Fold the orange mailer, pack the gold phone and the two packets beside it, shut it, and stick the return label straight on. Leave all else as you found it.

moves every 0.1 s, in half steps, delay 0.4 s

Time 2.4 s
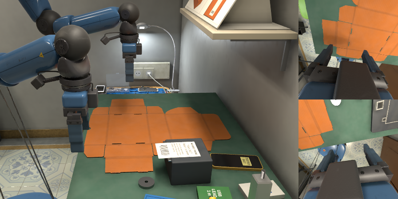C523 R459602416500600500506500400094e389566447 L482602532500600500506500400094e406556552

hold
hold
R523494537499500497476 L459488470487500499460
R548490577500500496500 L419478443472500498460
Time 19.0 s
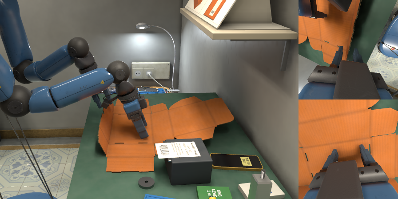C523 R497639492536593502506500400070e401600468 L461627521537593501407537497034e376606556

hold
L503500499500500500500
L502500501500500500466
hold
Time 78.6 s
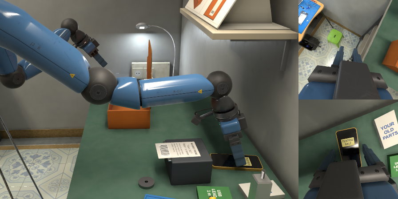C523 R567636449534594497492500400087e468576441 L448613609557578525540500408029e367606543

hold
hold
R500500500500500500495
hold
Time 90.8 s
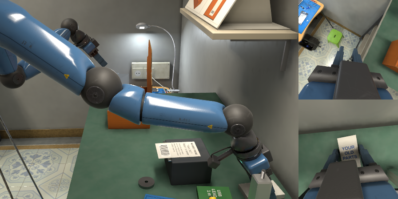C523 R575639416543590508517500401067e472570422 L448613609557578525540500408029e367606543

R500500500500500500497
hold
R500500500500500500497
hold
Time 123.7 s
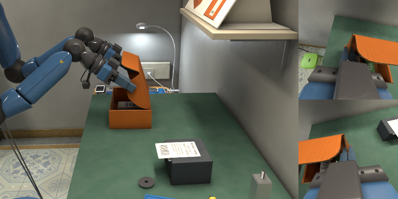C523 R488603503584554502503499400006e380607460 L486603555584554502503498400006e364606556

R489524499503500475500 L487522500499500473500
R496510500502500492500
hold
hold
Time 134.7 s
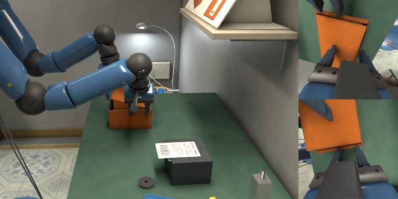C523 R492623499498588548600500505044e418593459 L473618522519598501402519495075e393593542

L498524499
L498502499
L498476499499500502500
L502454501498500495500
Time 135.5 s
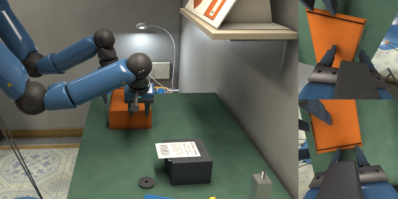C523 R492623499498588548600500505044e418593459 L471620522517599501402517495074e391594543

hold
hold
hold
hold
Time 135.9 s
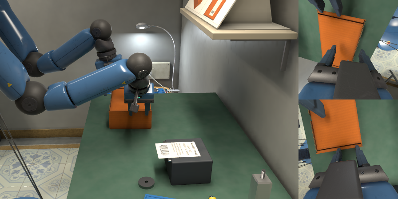C523 R492623499498588548600500505044e418593459 L471614522520598500402520495074e392594542

L504502500
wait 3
R498494495497500501486 L523492535480502504460
R497472483497502497500 L546484572458504509460
R502460453492506474500 L554480589452504513460
R501464421486510454500 L550478587452504513500
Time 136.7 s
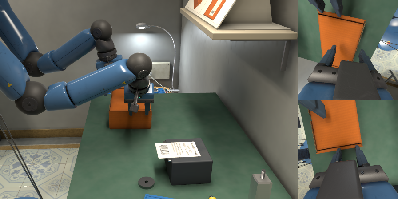C523 R492623499498588548600500505044e418593459 L471614522520598500402520495074e392594542

R499466407486512445500 L547476584453504511460
R497466402487512443500 L544476576456504510474
R500474399487512441500 L527486546473502505500
R505482399486512440500 L509496515491500500500
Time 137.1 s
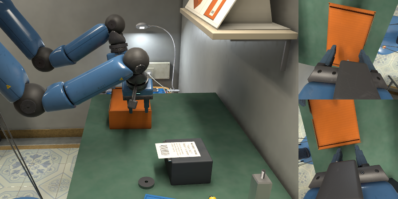C523 R492619493506589545600492503035e415595457 L480611535513596476401512493069e400590553

R507494400484514440500
R508504400486514440500
R508512400486512440500
R512518402486512440500
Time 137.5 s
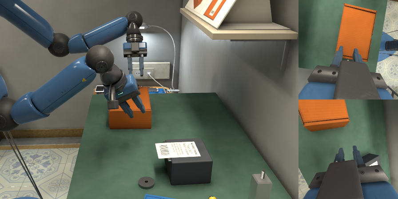C523 R492612472547582534587451498030e396604451 L489607550506585448400503494028e410580568

R519530412486512445500
R522536424488512455500
R513526453495508473500
hold
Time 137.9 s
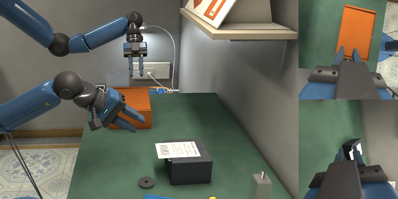C523 R494612450581556520557418499030e373608450 L488607550506585447400503494028e410580568

hold
R500500500
hold
hold
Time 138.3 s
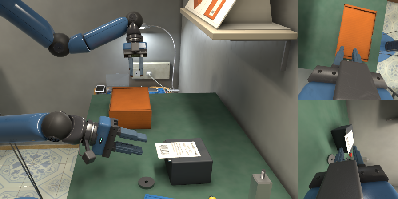C523 R497618435595528511528404503030e365608452 L489607550506585447400503494028e410580568

hold
R503502499 L497498501
L497498501
hold
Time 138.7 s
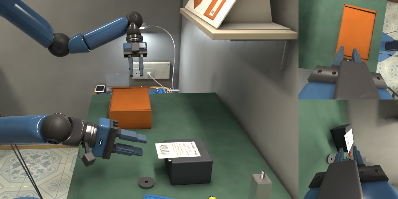C523 R497618435596528510528404503030e365608452 L488607550506585447400503494028e410580568

hold
R517504501
R536510503
R544512505
R542512504
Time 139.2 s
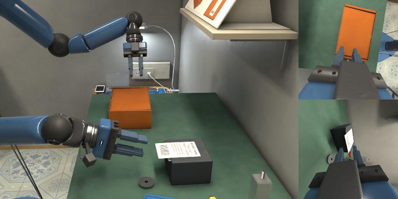C523 R498618435596528510528404503030e366608452 L488607550506585447400503494028e409581568

R533510504
R521506503
R508502502
R502500501
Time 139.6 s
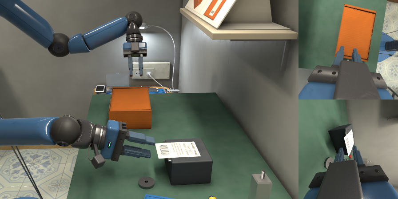C523 R504620435596528510528404503030e371608450 L488607550506585447400503494028e409580568

hold
hold
R501498498500500500470
hold
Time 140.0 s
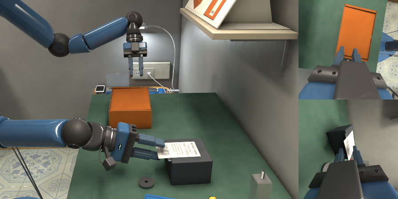C523 R510622436595528510528404503030e376608449 L488607550506585447400503494028e409580568

hold
hold
hold
hold
hold
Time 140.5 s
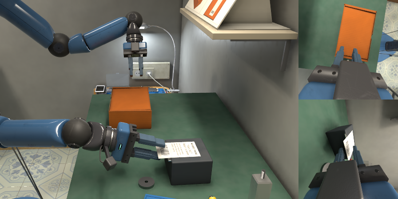C523 R510621436595528510528404503030e376607449 L488607550506585447400503494028e409580568

R497510501
hold
hold
hold
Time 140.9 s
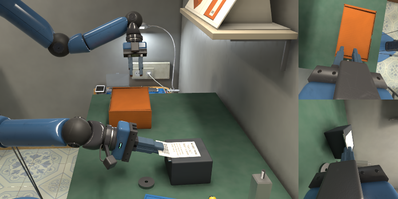C523 R510620436596527510527404503000e376607449 L488607550506585447400503494028e409580568

R494498499
R488482501
R472450504
R457426513
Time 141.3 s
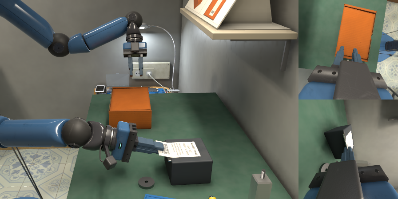C523 R510620436596526510526403503000e376607449 L488607550506585447400503494028e409580568

R453440544500502500500
R458464577
R464480593499502502500
R465486596
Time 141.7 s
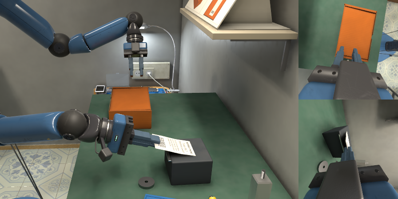C523 R506613436596528510528404503000e374608450 L489607550506585447400503494028e409581568

R465488596
R465488596500502500500
R465490596
R467492595502502501500
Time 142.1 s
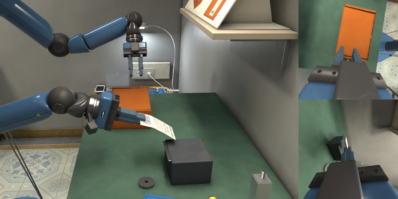C523 R497605453595529508529404503000e364608451 L488607550506585447400503494028e409580568

R471498597
R474500598499500502500
R476504599499502502500
R476508599
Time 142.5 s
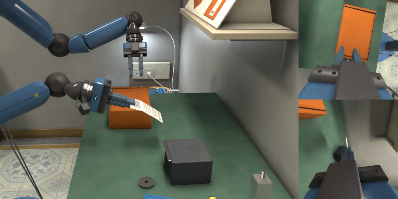C523 R488603477595529507529404502000e359607448 L488607550506585447400503494028e409580568

R478508600
R478506600501500503500
R476506599501502503500
R478508591
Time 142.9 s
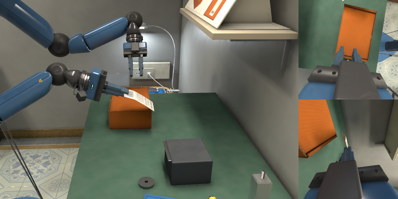C523 R483603497595530505530405502000e364608448 L488607550506585447400503494028e409580568

R487506558
hold
hold
hold
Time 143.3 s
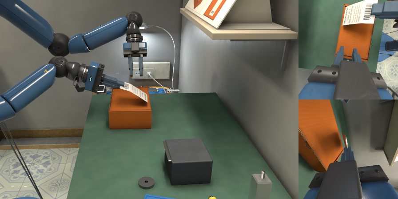C523 R478605519595530504530405501000e372608455 L488607550506585447400503494028e409580568

R500498500
hold
R500506500
R500520500
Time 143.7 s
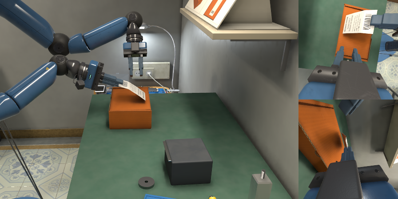C523 R477606524595531504531405501000e374607459 L488607550506585447400503494028e409580568

R498528499
R492528498
R487526499 L499502482
R487526499 L502508453
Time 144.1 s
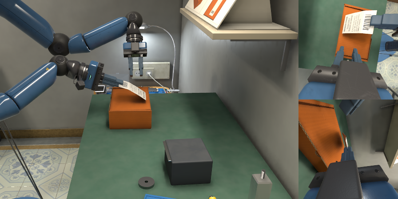C523 R477607524595531504531405501000e374607459 L488607550506585447400503494028e409580568

R489526499 L503512431
R492526498 L502514424
R495522497 L501514426
R496518498 L502514428
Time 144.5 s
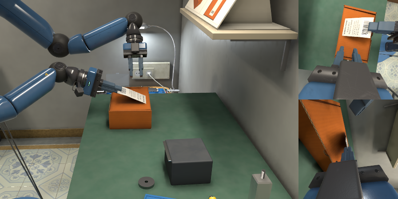C523 R475613524595531504531405501000e373608457 L488607547506585447400503494028e409581567

R497510501 L499524436
L495538449
L493542468
L497536488
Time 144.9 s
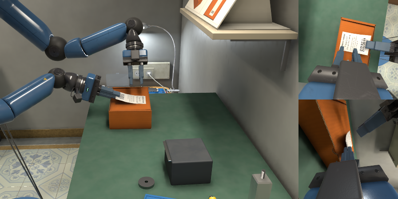C523 R473618523595531504531405501000e372608456 L489611531506585447400503494028e409582560

L499524497
L500514500
R499496502500500500500 L500516500
hold
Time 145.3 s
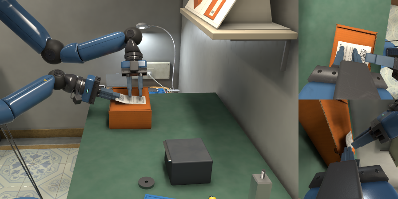C523 R473619523595531504531405501000e372608456 L488619521506585447400503494028e407584555

hold
R499494502501500498512
R499492502
hold
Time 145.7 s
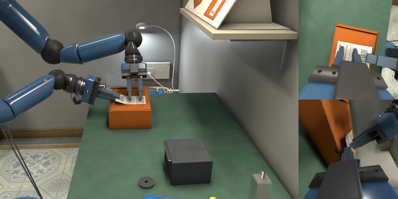C523 R473620523595532504532405501000e372608456 L488620521506585447400503494029e406584555

R499490502
R499488502
R497494501
hold
R498498499
R478492499
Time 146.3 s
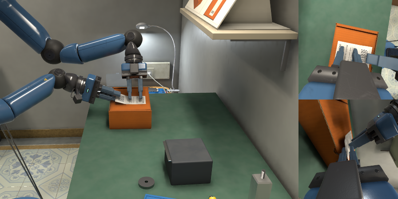C523 R473619523595532504531405501012e372608456 L488620521505585447400503494029e407584555

R458488496 L497510501
R441482484 L493498501
R435476470 L483486499
R440468454 L464484497
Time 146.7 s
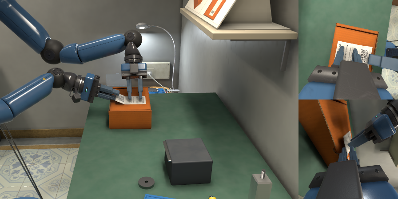C523 R472618523595531504531405501012e372608456 L488620521506585447400503494029e406584555

R447464443 L448494498
R457464436 L457508498
R468466437 L478518499
R485480460 L496518500
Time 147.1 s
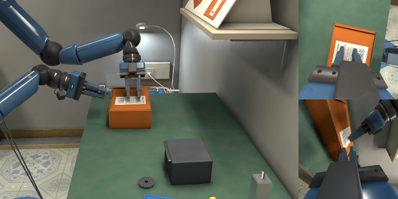C523 R459613519595531505531405501012e367608448 L486619521506585447400503494028e405586554

L500510500
R502500501 L500494500
L499474506
R500500500 L497448530
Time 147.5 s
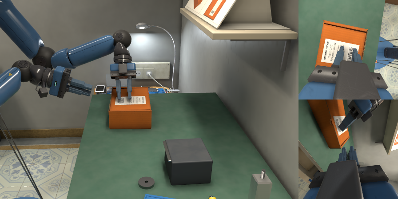C523 R450606505595531505531405501012e360606434 L478621521506585447400503494028e398591554

L493436558
L489448581498496495500
L487466591496492489500
L486478597496492485500
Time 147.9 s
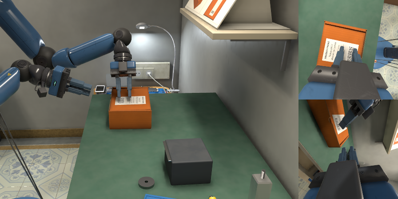C523 R450605505595531504531405501012e359606433 L478617522506585447400503494028e398591555

L485484599499490484500
L486486597499490484500
L486486597500490485500
L488484598502490486500
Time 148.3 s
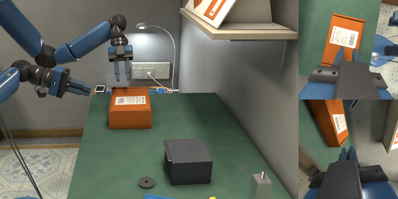C523 R450605505595531504531405501012e359606433 L476607540513583446401509489028e397592561

L487486591502492486500
L492492556502496492500
hold
hold
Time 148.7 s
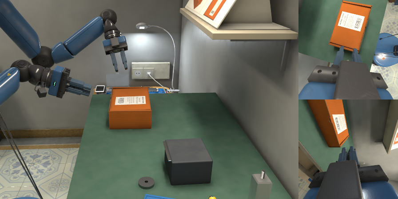C523 R450605505595531504531405501012e359606433 L472603562528581448404521482028e391595570

hold
hold
hold
hold
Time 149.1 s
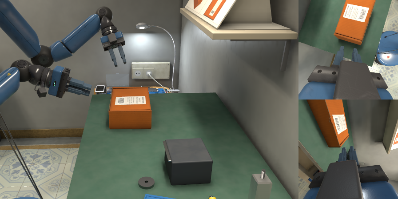C523 R450605505595531504531405501012e359606433 L471602572533579449406526479028e388595575

R499498502
hold
hold
hold
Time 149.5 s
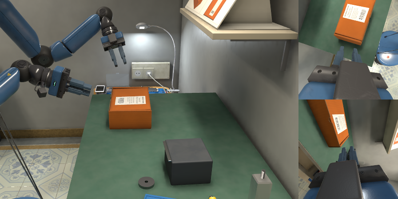C523 R450605505595531504531405501012e359606433 L471602572533580449406526479028e388595575

hold
hold
hold
hold
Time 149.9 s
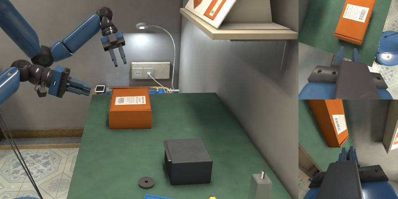C523 R450605505595531504531405501012e360606433 L471602572533580449406526479028e388595575

hold
hold
hold
hold
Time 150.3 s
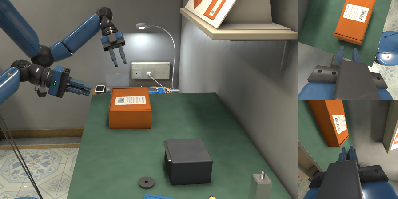C523 R450605505595531504531405501012e360606433 L471602572533580449406526479028e388595575

done
